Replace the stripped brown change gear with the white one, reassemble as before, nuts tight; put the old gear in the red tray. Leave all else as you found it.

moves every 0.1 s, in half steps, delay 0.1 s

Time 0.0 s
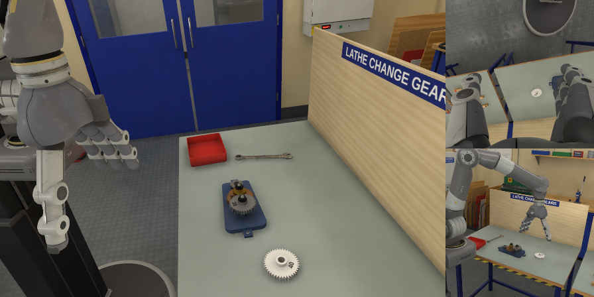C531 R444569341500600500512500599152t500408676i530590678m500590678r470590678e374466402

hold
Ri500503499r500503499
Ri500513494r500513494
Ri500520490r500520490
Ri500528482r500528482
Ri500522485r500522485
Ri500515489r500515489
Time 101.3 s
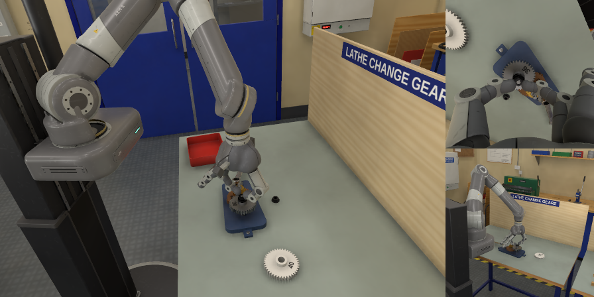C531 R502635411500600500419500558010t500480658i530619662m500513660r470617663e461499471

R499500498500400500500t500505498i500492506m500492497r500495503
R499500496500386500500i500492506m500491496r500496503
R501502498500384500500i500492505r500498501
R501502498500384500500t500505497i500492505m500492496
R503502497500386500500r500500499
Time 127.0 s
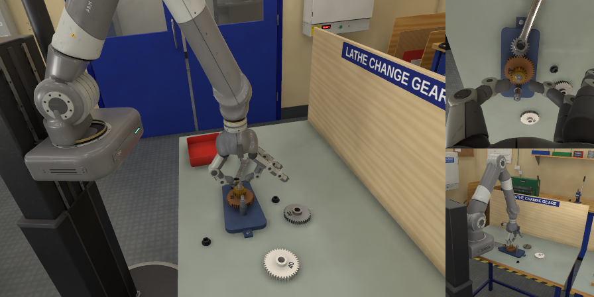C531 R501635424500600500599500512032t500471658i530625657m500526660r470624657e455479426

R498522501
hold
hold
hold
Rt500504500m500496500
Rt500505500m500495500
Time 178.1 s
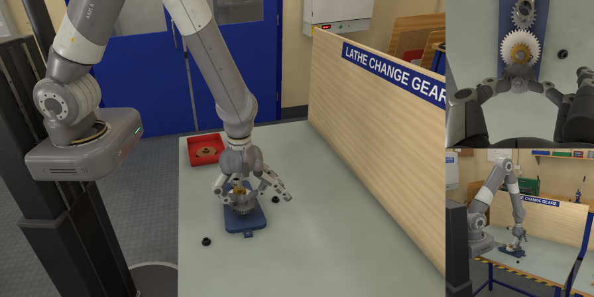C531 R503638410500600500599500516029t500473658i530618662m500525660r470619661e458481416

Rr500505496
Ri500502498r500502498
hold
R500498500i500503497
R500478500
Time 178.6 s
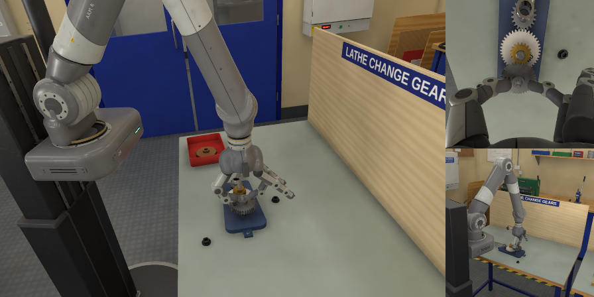C531 R503638410500600500599500516029t500473658i530620661m500525660r470624657e458481417

R498452499500498500500t500502500i500504496m500499500
R485448490500476500500t500502499i500503497m500497499r500499501
R471462477500448500500t500501500i500503497m500499500r500501500
R457480466501424502500t500501500i500503497m500497499r500499501
R450492460499410502500i500505496m500500501r500500499
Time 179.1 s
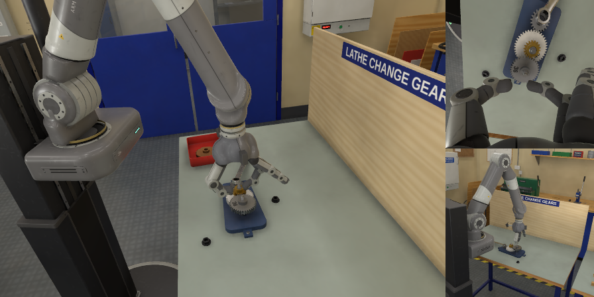C531 R497627406500600500587500550026t500474658i530620661m500523660r470625657e446474412

R447498457500404500500
R445500459500404500500m500501500r500504497
R445502459500406500500
R445504459501406502500r500505496
R453522463499416502500r500501499
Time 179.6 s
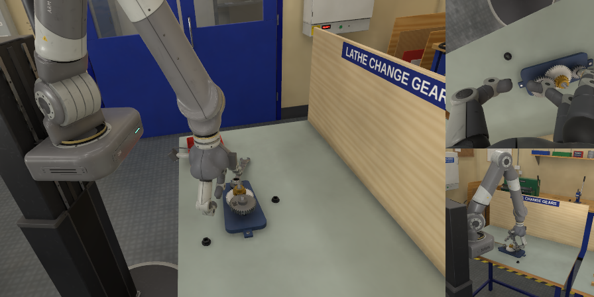C531 R482627394500600500512500599026t500474658i530623658m500523660r470625656e435471401

R463550471498430501500
R477562484500456500500
R490556492500484500500r500502498
R498536499
R501514502
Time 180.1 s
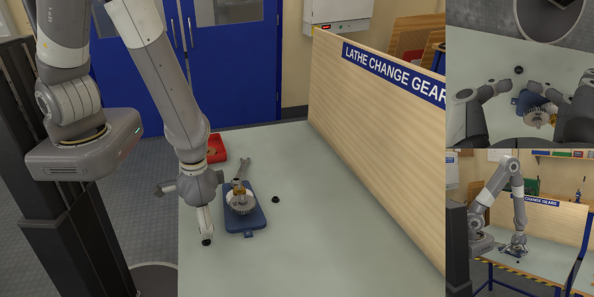C531 R476641390500600500476500597026t500474658i530623658m500523660r470622659e444478393

R498502501
R498500499500500500500
hold
hold
hold
R500516500500496500500
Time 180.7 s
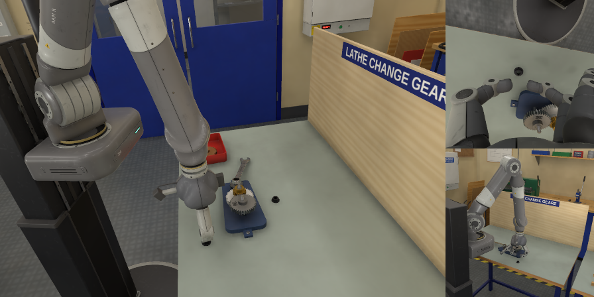C531 R476641390500600500476500597026t500474658i530623658m500523660r470622659e445478393

R501532498500494500500
R501540498500496500500
R502538499500496500500
R500532500
R498524501
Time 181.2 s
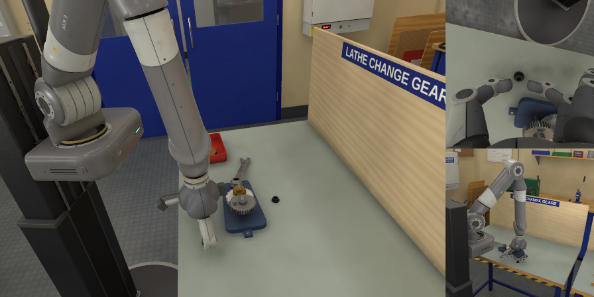C531 R476650390500600500472499596026t500474658i530623658m500523660r470622659e455485392

R498512501
hold
R500500500
hold
Rt500504500m500496500r500502498
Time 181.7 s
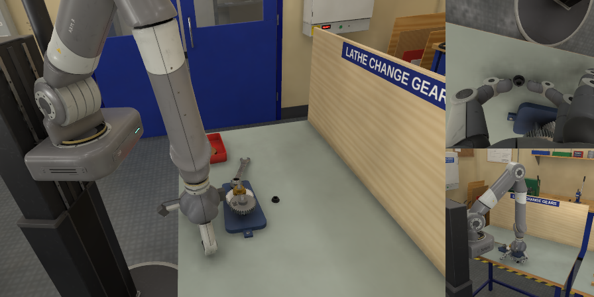C531 R476653390500600500472500596026t500474658i530623658m500523660r470622659e457487392

Rt500505500
Rm500495500
Rt500504500m500495500
Rt500503500m500495500
Rt500503500m500495500
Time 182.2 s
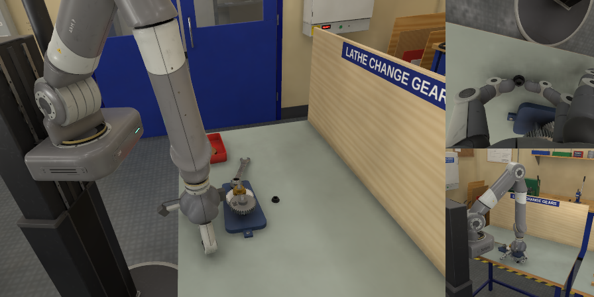C531 R476653390500600500472500596015t500479658i530623658m500518660r470622660e457486392

Rt500503500m500495500
Rt500504500m500495501
Rt500499499m500500501
Rt500501498i500500499m500497498r500502498
Rt500503497i500496503m500495496r500498502
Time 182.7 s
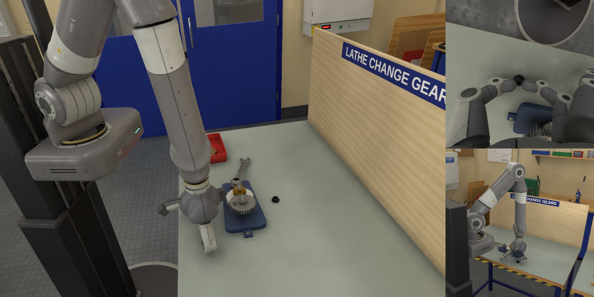C531 R476652390500600500472500596009t500481658i530623658m500514661r470622660e457486392

Ri500492506r500494505
Rt500504498i500492506m500494497r500491507
Ri500495504r500491507
Ri500498501r500493505
Ri500499501r500495503
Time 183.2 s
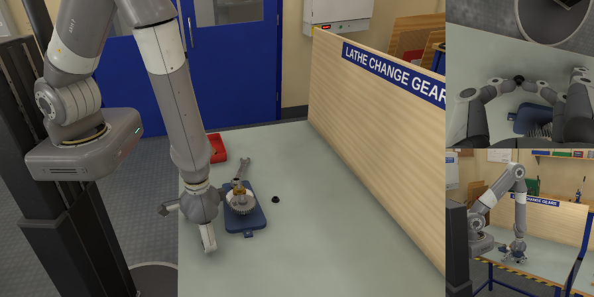C531 R476653390500600500472500596009t500481658i530610669m500514660r470612667e457486392

hold
R502496499i500499501r500496503
R501478498r500493504
R499456498
R498440501r500499500
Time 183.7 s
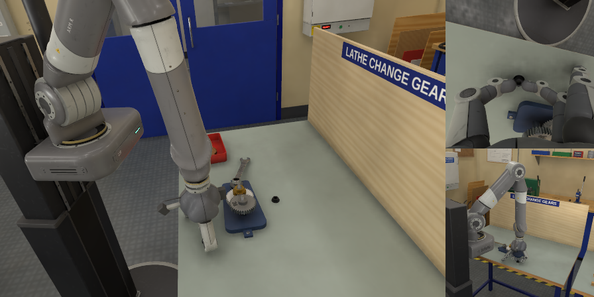C531 R476649389500600500472500596009t500481658i530608670m500514660r470605672e451483392

R501436502
R505436505500496500500
R513438511500490500500
R535452528500478500500
R556472545501464502500
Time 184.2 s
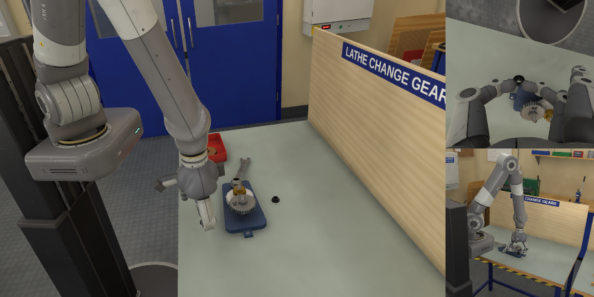C531 R478632391500600500466501594009t500481658i530608670m500514660r470600675e436473395

R571490555501454502500
R577498560500448500500e543518507
R569500556500452500500e543518507
R559500550502458499500e538520502
R543506534502470499500e529518500
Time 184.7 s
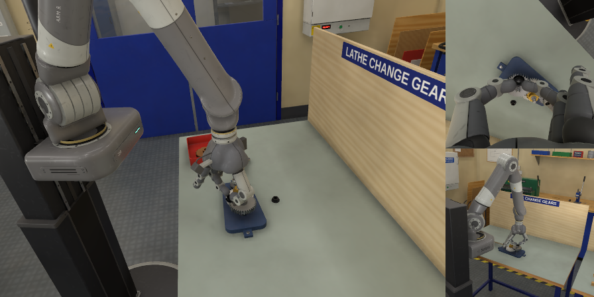C531 R497629407499600499429500570009t500481658i530608670m500514660r470601675e446477397

R526510518499484498500e522514498
R510508508499494498500e512506497
Re502502499
hold
R500498500
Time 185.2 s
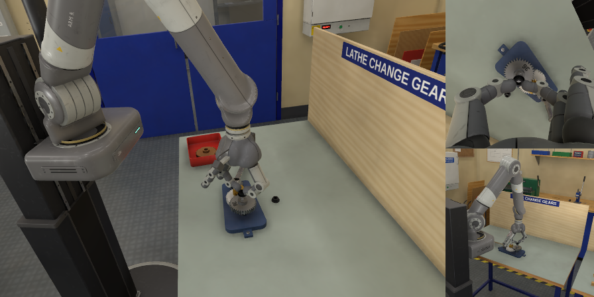C531 R502631410500600500422500562009t500481658i530608670m500514660r470601675e449479397

hold
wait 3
R498500499
R498502499
hold
R500504500
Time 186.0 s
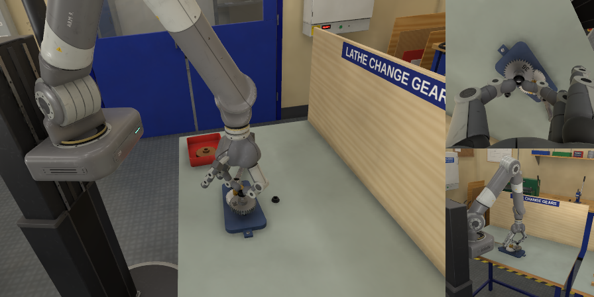C531 R502631410500600500422500562009t500481658i530608670m500514660r470601675e449479397

R500508500
R500510500
R500510500
R500510500
R500510500
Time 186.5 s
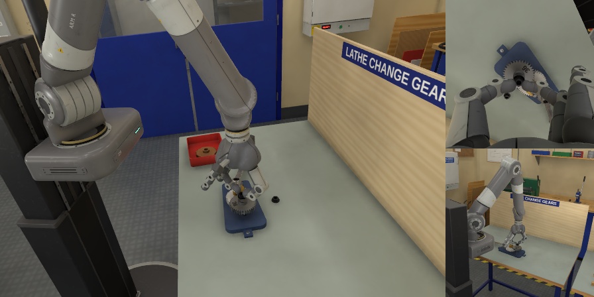C531 R502633410500600500422500562009t500481658i530608670m500514660r470601675e451481396

R500508500
R500500500
hold
hold
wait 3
R502500499500548500500m500492496r500507495
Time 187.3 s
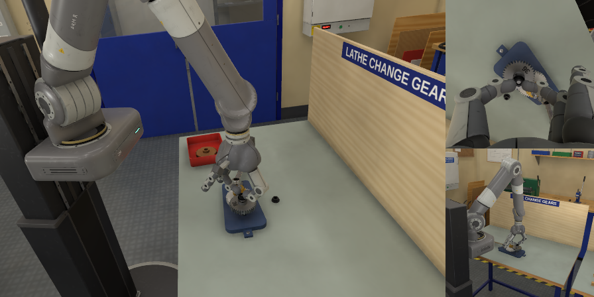C531 R502634410500600500422500562010t500481658i530608670m500514660r470601675e451481396

R502500501500598500500t500505498
R502500501500616500500
R502500501500616500500
R502500501500614500500m500491495
R502500501499614498500
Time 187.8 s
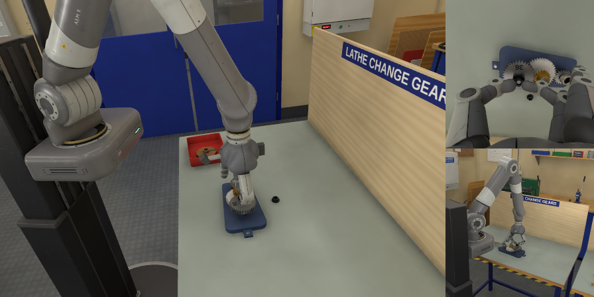C531 R502634411500600500504500600009t500481658i530608670m500514660r470601674e453479406

R502500499499614498500
R502500499500614500500
R502500499500616500500
R502500499500616500500
R502500499500614500500
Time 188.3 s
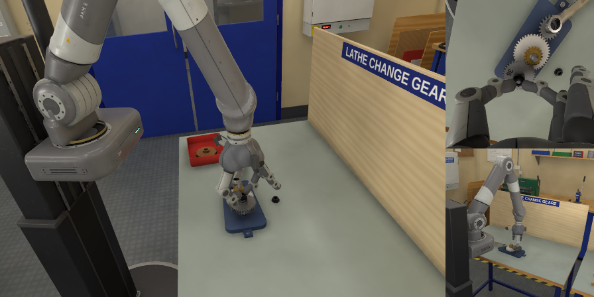C531 R503634410500600500592500540009t500481658i530608670m500514660r470601674e455479416

R502500499500614500500
R500500500499614498500
R500500500499614498500
R500500500500614500500
R500500500500614500500
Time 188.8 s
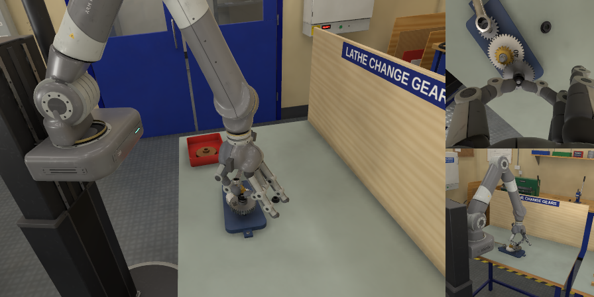C531 R503634410500600500576500434009t500481658i530608670m500513660r470601674e456479427

R500500500500614500500e508508552
R499502502500614500500
R499502502498614501500
R499502502498614501500
R499502502500614500500
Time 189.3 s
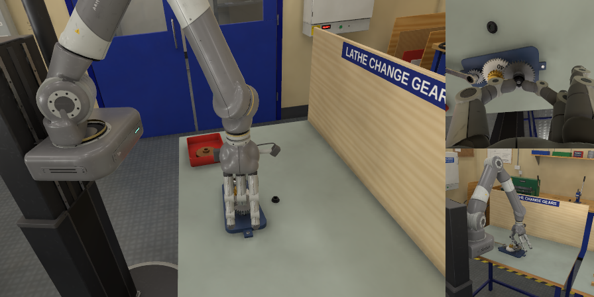C531 R502634410500600500474500403009t500481658i530608670m500514660r470601674e458482441

R499502502500614500500
R499502502501616502500
R499502504501616502500
R501502504500614500500
R501502504498614501500
